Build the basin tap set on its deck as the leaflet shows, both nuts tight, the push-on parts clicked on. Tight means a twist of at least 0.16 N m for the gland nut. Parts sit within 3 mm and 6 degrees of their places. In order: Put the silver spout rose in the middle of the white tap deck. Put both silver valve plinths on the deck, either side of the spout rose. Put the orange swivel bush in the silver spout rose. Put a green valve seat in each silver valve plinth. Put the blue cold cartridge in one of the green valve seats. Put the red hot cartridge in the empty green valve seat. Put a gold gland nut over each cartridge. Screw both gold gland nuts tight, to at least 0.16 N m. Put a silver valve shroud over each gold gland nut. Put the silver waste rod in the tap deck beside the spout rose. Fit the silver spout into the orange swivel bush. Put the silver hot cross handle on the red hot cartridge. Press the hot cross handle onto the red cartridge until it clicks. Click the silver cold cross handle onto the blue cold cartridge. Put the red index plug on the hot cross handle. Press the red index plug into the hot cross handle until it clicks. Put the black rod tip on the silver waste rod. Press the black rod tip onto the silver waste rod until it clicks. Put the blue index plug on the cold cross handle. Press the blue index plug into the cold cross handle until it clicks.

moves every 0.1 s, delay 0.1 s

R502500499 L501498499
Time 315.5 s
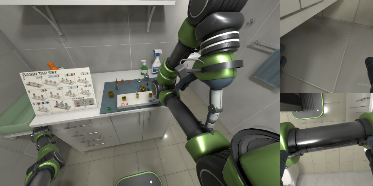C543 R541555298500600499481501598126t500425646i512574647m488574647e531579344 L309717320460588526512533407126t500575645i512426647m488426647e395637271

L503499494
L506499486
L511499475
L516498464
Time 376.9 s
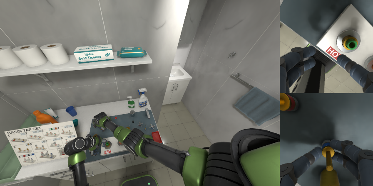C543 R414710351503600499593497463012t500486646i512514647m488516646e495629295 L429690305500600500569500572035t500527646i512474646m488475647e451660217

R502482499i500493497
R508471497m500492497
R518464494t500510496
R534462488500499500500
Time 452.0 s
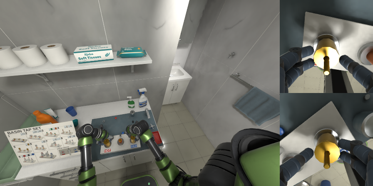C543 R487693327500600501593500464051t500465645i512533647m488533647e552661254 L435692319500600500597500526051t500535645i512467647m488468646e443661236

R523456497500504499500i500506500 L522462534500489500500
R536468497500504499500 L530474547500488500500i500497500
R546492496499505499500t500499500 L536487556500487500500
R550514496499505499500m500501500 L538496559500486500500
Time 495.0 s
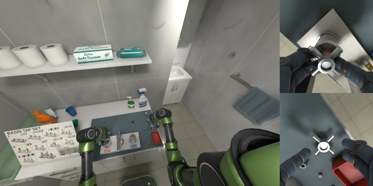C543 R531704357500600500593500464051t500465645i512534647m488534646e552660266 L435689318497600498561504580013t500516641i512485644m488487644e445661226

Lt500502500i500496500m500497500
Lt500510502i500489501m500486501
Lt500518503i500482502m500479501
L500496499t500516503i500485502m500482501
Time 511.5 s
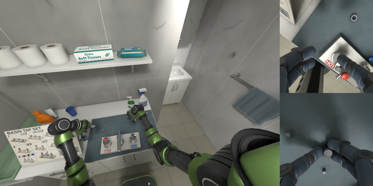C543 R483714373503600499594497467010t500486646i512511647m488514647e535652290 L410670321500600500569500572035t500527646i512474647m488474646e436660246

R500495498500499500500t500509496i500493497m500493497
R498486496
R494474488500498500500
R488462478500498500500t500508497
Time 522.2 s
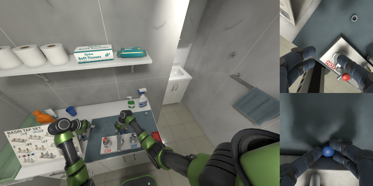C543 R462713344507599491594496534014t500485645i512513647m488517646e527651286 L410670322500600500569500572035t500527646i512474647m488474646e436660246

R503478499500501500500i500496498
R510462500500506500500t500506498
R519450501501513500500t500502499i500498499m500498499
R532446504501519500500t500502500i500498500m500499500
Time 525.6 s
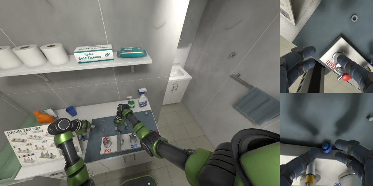C543 R462707345518595476588495547026t500479645i512522646m488521646e519643298 L410670322500600500569500572035t500527646i512474647m488474646e436660246

R501503498i500500501
R502509496
R503514495
R504515495
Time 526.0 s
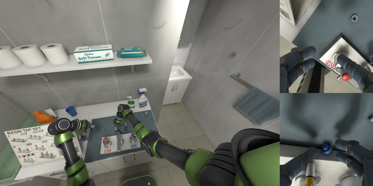C543 R463709345518595476588495547029t500477646i512522647m488523647e520643298 L410670322500600500569500572035t500527646i512474647m488474646e436660246

R503513496
R503509497
hold
R502502498
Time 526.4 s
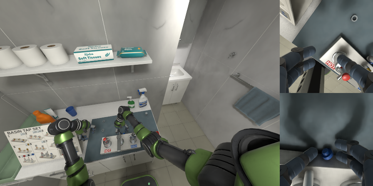C543 R463713344518595476588495547029t500477646i512522647m488523647e520643297 L410670322500600500569500572035t500527646i512474647m488474646e436660246

hold
hold
hold
Rt500506500i500494500m500494500
hold
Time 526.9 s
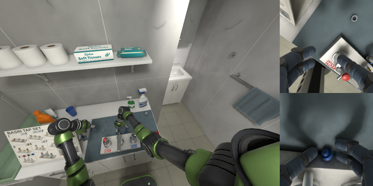C543 R463714344518595476588495547029t500477646i512522647m488523647e520644297 L410670322500600500569500572035t500527646i512474647m488474646e436660246

Rm500494500
Rt500506500i500494500m500494500
Rt500506500i500494500m500494500
Rt500506500i500494500m500494500
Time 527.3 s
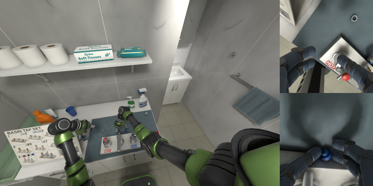C543 R463713344518595476588495547015t500484646i512517648m488516648e520644297 L410670322500600500569500572035t500527646i512474647m488474646e436660246

Rt500500499i500493499m500499499
Rt500499499i500493499
Ri500493499
hold
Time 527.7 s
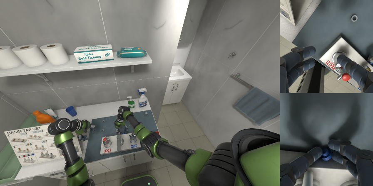C543 R463713344518595476588495547012t500484646i512511647m488516647e520644297 L410670322500600500569500572035t500527646i512474647m488474646e436660246

Ri500494500
Rt500502499i500499499m500497499
Rt500506498i500498498m500495498
Rt500509497i500496497m500492497
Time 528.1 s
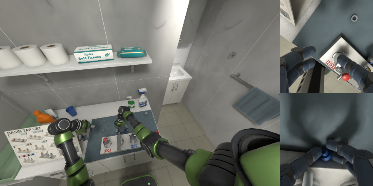C543 R463714344518595476588495547010t500484645i512507647m488516647e520644297 L410670322500600500569500572035t500527646i512474647m488474646e436660246

Rt500507498i500496498m500493498
Rt500502499i500499500m500495499
Rt500499500i500501501m500496499
hold
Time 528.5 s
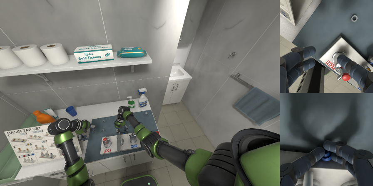C543 R463714344518595476588495547005t500487644i512505645m488515647e520644297 L410670322500600500569500572035t500527646i512474647m488474646e436660246

hold
R501497500t500501500
R502495501500501500500
R503492503499505500500
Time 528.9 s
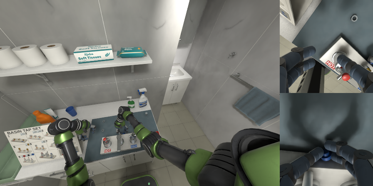C543 R463713344518595476588495547006t500487644i512505645m488514646e520644297 L410670322500600500569500572035t500527646i512474647m488474646e436660246

R504492505497510499500
R506493507495515499500t500502500i500499500
R506495510493518498500m500499500
R507498511493520498500t500502501i500499501m500498501
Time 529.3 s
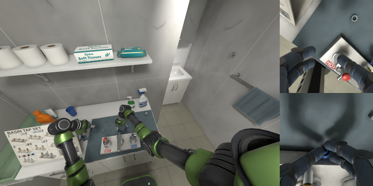C543 R465711346516594470594496535002t500489644i512505646m488511645e521643299 L410670322500600500569500572035t500527646i512474647m488474646e436660246

R506499508494515498500t500502501i500499501m500498501
Rt500503501m500497501
Rt500504500m500496500
Rt500504500m500495500
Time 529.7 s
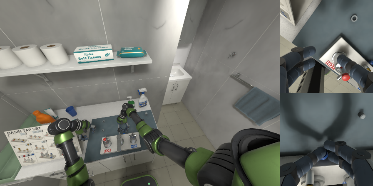C543 R466711348513592463597495522000t500492645i512504647m488508647e522642301 L410670321500600500569500572035t500527646i512474647m488474646e436660246

R501499499t500501499i500498499m500499499
R499499499t500504498i500496498m500497498
R494499499t500507496i500493497m500495497
R487500499t500508497
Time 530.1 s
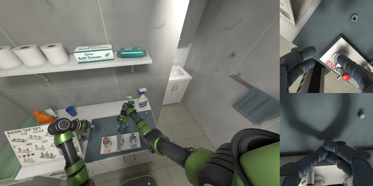C543 R465711348513592463597495522000t500494644i512503646m488505645e521641301 L410670322500600500569500572035t500527646i512474647m488474646e436660246

R479501496t500503499i500497499m500499500
R475502493t500501500i500499500m500500501
R475502489
R481503486t500501500
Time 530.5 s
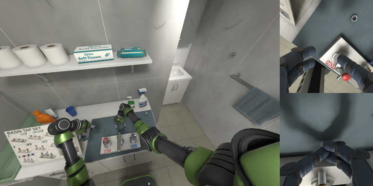C543 R458712346513592463597495522000t500495644i512503646m488505646e517638303 L410670322500600500569500572035t500527646i512474647m488474646e436660246

R489501486
R496501486
R500500487
R502500487
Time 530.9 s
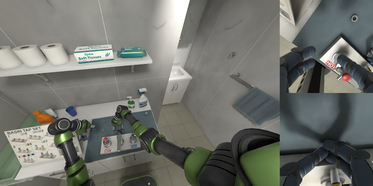C543 R455712342513592463597495522000t500494645i512503646m488505646e516640300 L410670322500600500569500572035t500527646i512474647m488474646e436660246

R503499487
R503499486
R504499483
R504500481
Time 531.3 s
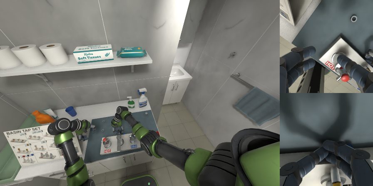C544 R455712340512593465597495522000t500494645i512503646m488505646e518642296 L410670321500600500569500572035t500527646i512474647m488474646e436660244

hold
R504500481
hold
hold
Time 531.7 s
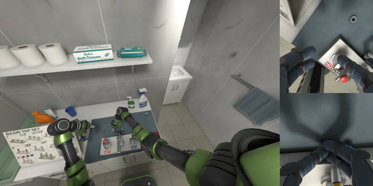C544 R455712338512593465597495522000t500494645i512503646m488505646e519643294 L410670320500600500569500572035t500527646i512474647m488474646e437660243

hold
hold
hold
hold
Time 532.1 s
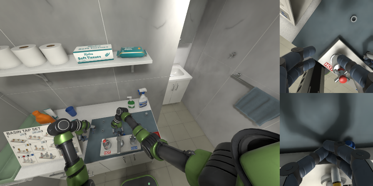C544 R455712338513593465597495522000t500495645i512503646m488505646e519644294 L410670320500600500569500572035t500527646i512474647m488474646e436660244

hold
hold
hold
hold
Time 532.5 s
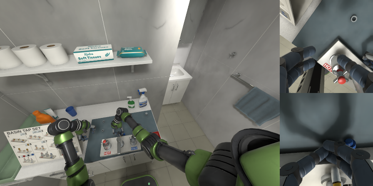C544 R455712337513592464597495522000t500495645i512503646m488505646e519644295 L410670321500600500569500572035t500527646i512474647m488474646e436660245

hold
hold
hold
hold
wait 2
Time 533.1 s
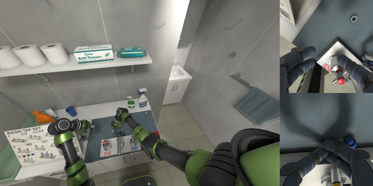C543 R456712337513592463597495522000t500495645i512503646m488505646e519644295 L410670321500600500569500572035t500527646i512474647m488474646e436660246

R502488504501501501500t500500499i500499500m500501500 L509499505500501500500t500499500i500501500
R505476509504502501500t500493500i500507500m500507500 L517500512499503499500t500495499i500503500m500503500
R519467510507508502500t500484501i500517501m500516501 L527506524499508499500t500498500i500502500m500502500
R537465506509513502500t500481501i500521500m500519501 L534514533498513498500t500497499i500502500m500502500
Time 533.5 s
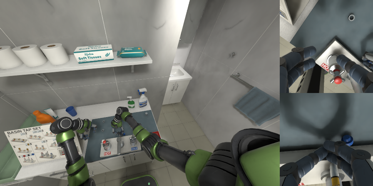C543 R456708339512593465598495521000t500491644i512506646m488508646e520644295 L413670324500600500571500571032t500524645i512476646m488475646e436660247

R553468501510518503500 L539522540498517498500t500501500
R561471499511520503500t500492500m500508500 L543526541497519498500
R563475498512520502500 L547529537498519498500
R563478498512520501500 L550531531498519498500
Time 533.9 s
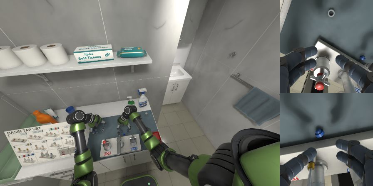C543 R473698340502597476600498499033t500474645i512524647m488525647e535655281 L426678338502600496584501555031t500524645i512477646m488476646e436658256

R563481498512520499500 L553534521498519498500i500499500
R563483498512521499500 L555535512497519498500
R563485498512521498500 L557536501497518498500
R561487498511520498500 L558535494497517498500
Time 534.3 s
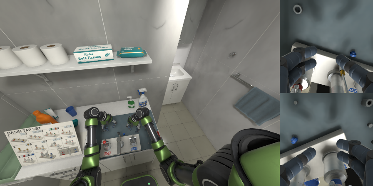C543 R493692341498599490597499476034t500474645i512525647m488525647e546660267 L443689343503600492593501536031t500525645i512476646m488476646e440657259

R553492498510517498500 L558536489497517499500
R541496498508513498500 L556536489498517499500
R525500498505508498500 L545534491498514499500
L533529495498511499500
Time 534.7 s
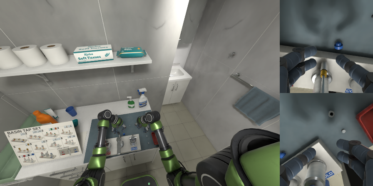C543 R507690341499600499592501461034t500474645i512525647m488525647e551661257 L461701341501599488598501518031t500525645i512476646m488476646e444658258

R504500500 L518520498
hold
hold
hold
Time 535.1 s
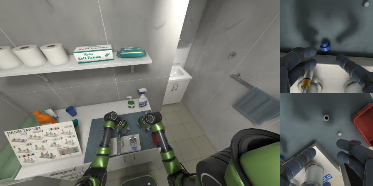C543 R508690341500600500592500460034t500474645i512525647m488525647e551661256 L465706340501599487599501513031t500525645i512476646m488476646e445657259

R500499498
hold
hold
hold
R499500499
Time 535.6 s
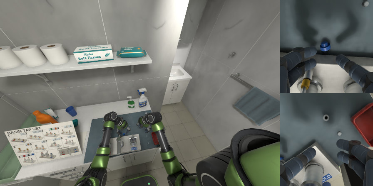C543 R508690341500600500592500460034t500474645i512525647m488525647e551661256 L465706340501599487599500513031t500525645i512476646m488476646e445657259

hold
R499500498
hold
hold
L500506500500502501500
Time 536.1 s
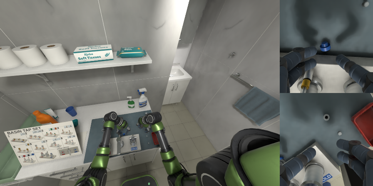C543 R508690341500600500592500460034t500474645i512525647m488525647e551661256 L465706340501599487599500513031t500525645i512476646m488476646e445657259

L499513502500504503500
L499519502
L499520502
L500515500
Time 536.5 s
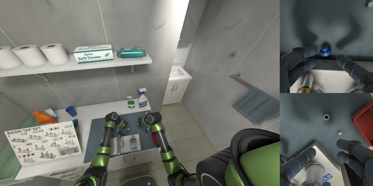C543 R508690341500600500592500460034t500474645i512525647m488525647e551661256 L465711341498599487600503510031t500525645i512476646m488476646e445657260

hold
L500502499
hold
hold
Lt500496500i500505500m500504500
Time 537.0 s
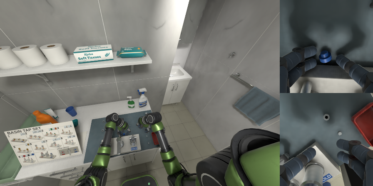C543 R508690341500600500592500460034t500474645i512525647m488525647e551661256 L465713341498599487600503509031t500525645i512476646m488476646e445657260

hold
Lt500496500
Lt500496500i500505500m500504500
Lt500496500i500505500m500504500
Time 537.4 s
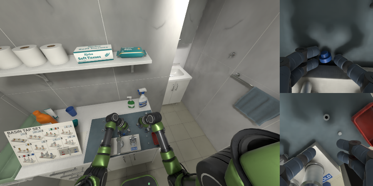C543 R508690341500600500592500460034t500474645i512525647m488525647e551661256 L465713341498599487600503510022t500520645i512481646m488481646e445657260

Lt500496500i500505500
Lt500496500i500505500m500504500
Lt500498500i500502500m500504500
Lt500501500i500500499m500504500
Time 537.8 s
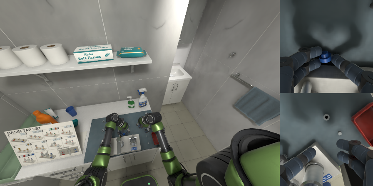C543 R508690341500600500592500460034t500474645i512525647m488525647e551661256 L465713341498599487600503510015t500517645i512485647m488485646e445657260

Li500500499m500504500
Lt500498499i500503499m500500499
Lt500493498i500505499m500501499
hold
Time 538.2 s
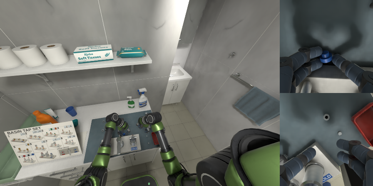C543 R508690341500600500592500460034t500474645i512525647m488525647e551661256 L465713341498599487600503510014t500517645i512485646m488486646e445657260

Li500505499m500502499
Li500506498m500503499
hold
hold
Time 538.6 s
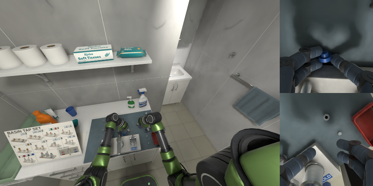C543 R508690341500600500592500460034t500474645i512525647m488525647e551661256 L465713341498599487600503510012t500516645i512485647m488487646e445657260

Lm500502500
hold
hold
hold
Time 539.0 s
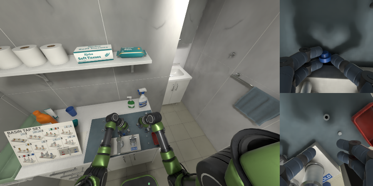C543 R508690341500600500592500460034t500474645i512525647m488525647e551661256 L465713341498599487600503510012t500516645i512485647m488487646e445657260

hold
L500496499
L500490500499500500500
L499486503496498498500
L498485508491496494500
L496488513486493491500
